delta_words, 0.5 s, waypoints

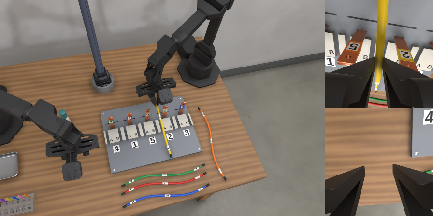R -214 828 275, 0 100 -1, 97 0 23, 30. L 42 873 512, 7 97 -24, 93 3 36, 7. Camera 999, 7 87 49, 100 -8 0

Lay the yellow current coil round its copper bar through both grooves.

R close 1 L right 6 down 43 away 16 tipright 2 close 7
